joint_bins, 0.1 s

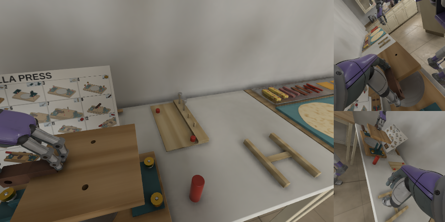R joints 134 78 -93 101 125 -78 -51, 442 -301 202, 0 0 -100, 26 97 0, 36, tips 15 21 124, 24 72 126, 6 72 125, -10 40 66. L joints 119 114 -72 135 125 -74 -38, 275 313 194, 0 1 -100, -50 87 1, 88, tips 14 6 125, 24 -96 125, 7 -97 125, -10 -43 56. Torso joints 409. Base. Camera 179 22 445, 78 20 -59, 25 -97 0

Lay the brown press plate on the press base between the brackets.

127 128 128 128 128 128 127 95 128 128 128 128 128 128 128 128 128 128 128 128 127 136 117 125 126 129 112 194 128 128 128 128 128 128 128 128 128 128 128 128 129 128 128 128
